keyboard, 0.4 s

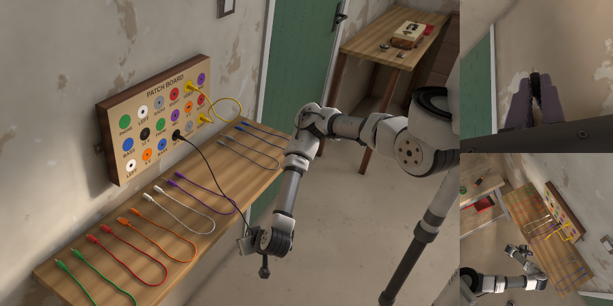R 99 936 773, -26 75 61, -92 0 -40, 11. Base. Camera 1608, 3 61 80, 100 -5 0

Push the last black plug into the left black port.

> d12 r13 s8 x11
